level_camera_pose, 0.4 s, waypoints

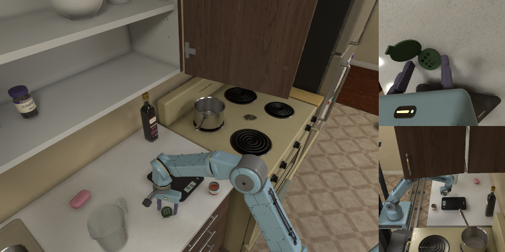R -127 875 546, -10 95 -30, -95 -1 30, 58. Camera 1809, -1 64 77, 100 1 0
R468719386490595470405499530058

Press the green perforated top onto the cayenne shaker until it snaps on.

R469721386490595470405499530052
